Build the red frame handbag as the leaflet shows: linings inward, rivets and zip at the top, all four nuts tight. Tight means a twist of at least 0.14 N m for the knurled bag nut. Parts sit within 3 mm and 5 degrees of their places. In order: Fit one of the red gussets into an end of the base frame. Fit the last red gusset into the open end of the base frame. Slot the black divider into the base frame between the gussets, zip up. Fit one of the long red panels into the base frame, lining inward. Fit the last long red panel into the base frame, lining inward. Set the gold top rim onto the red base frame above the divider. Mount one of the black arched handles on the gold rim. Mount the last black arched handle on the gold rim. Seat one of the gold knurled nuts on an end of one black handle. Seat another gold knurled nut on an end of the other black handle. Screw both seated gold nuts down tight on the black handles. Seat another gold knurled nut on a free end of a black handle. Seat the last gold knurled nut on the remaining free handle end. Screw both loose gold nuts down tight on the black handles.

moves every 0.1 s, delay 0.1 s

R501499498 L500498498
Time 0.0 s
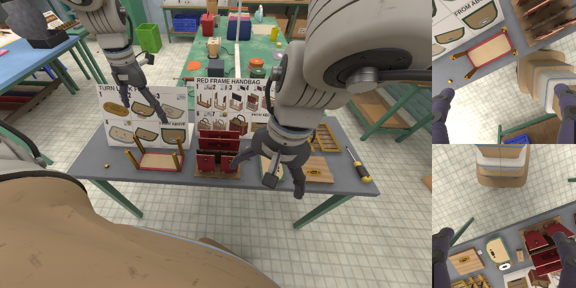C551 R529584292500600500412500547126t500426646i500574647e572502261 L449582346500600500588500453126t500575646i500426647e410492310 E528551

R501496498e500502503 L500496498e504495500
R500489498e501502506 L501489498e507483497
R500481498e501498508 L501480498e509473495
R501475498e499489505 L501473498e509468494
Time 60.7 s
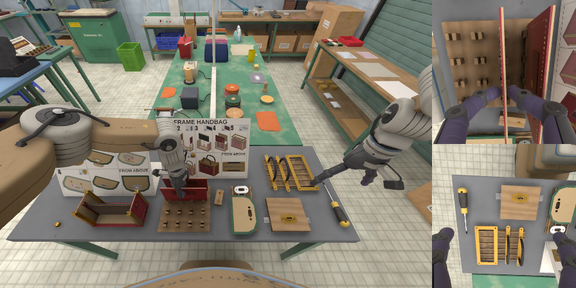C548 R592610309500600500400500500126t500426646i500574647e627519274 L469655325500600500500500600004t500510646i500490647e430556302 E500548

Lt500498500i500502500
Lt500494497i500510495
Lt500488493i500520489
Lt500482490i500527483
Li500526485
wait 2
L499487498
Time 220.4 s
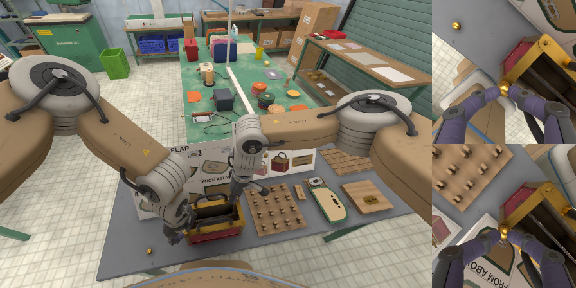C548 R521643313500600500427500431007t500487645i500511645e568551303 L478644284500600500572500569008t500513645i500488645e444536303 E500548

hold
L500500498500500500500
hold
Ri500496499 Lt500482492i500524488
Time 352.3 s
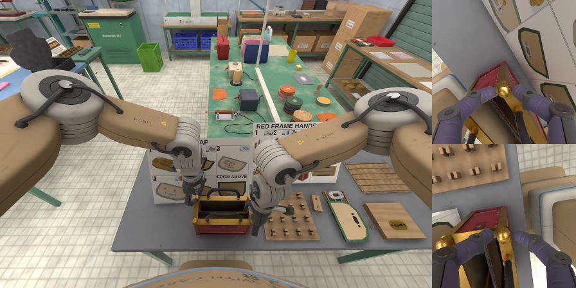C548 R533645293500600500483500401025t500479646i500521647e576548303 L485644314500600500549500587022t500519646i500481646e442541303 E500548

hold
R500498499501500500500t500505500i500495500 Lt500495500i500505500
L499498499500500501500
Rt500505500i500495500 Lt500495500i500505500
R500499499500500501500t500505500i500495500 Lt500501500i500505500
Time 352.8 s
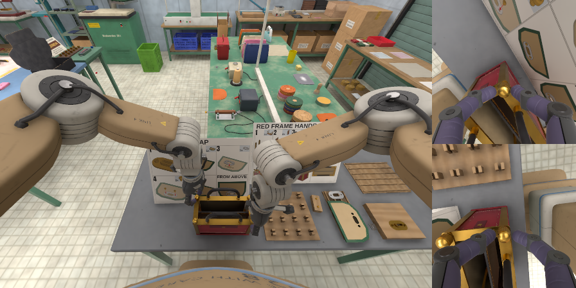C548 R533645293500600501484501401017t500483646i500517647e576548303 L485644314500600500549500587015t500516646i500484647e443541303 E500548

Rt500505500i500495500 Lt500499499i500502499
R500498498500500500500t500505498i500492497 Lt500489496i500515494
Rt500513493i500478489 L500499499t500479491i500527486
R499499498500502500500t500522488i500466480 Lt500474486i500535479
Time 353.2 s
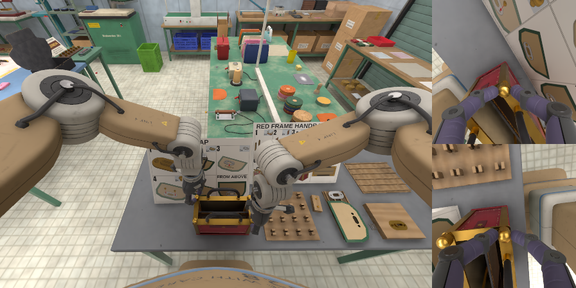C548 R533645293500600501484500401014t500485646i500515647e577548303 L485644314499600500549500587012t500515646i500486646e443541303 E500548

R499499499500514500500t500524487i500465479e499500500 Lt500476487
R499498499500525500500t500525487
R499498499500520500500
Rt500524488
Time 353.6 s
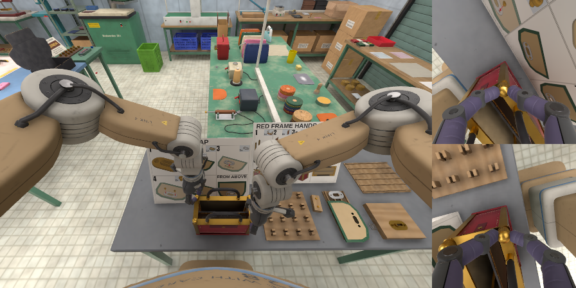C548 R533645293500600500462500407011t500486645i500513646e577548303 L485644314499600500549500587008t500513645i500487645e443541303 E500548

hold
hold
Rt500512495i500481492 Lt500488495i500518492
Rt500500499i500499500 Lt500499500i500501500
Rt500498500i500502500 Lt500502500i500498500
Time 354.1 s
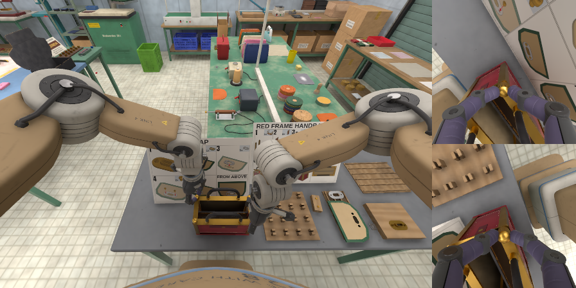C548 R533645293500600500460500408012t500485645i500514646e577549303 L485644314499600500549500587011t500514645i500486646e443541303 E500548

Rt500496500i500504500 Lt500504500i500496500
Rt500496500i500504500 Lt500505500i500495500
Ri500503500 Lt500506500i500494500
Li500496500
